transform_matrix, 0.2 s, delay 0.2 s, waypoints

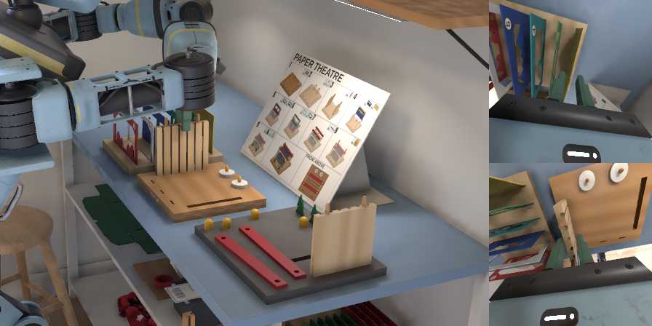R 488 88 924, 0 1 -100, 6 -100 -1, 24. L 590 291 932, 1 0 -100, 100 7 1, 22. Base. Camera -74 -1633 1535, 36 86 -36, 93 -37 3
right matrix: 0.998 0.063 -0.005 0.488 0.063 -0.998 0.006 0.088 -0.004 -0.006 -1.000 0.924; gripper: 0.024
left matrix: -0.068 0.998 0.008 0.590 0.998 0.068 -0.003 0.291 -0.004 0.008 -1.000 0.932; gripper: 0.022
base: 0.000 0.000 0.000

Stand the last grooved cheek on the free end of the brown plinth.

right matrix: 0.997 0.071 0.002 0.519 0.071 -0.997 0.001 -0.032 0.002 -0.001 -1.000 0.969; gripper: 0.030
left matrix: -0.068 0.998 0.011 0.590 0.998 0.068 -0.004 0.290 -0.005 0.010 -1.000 0.932
base: 0.000 -0.001 0.001
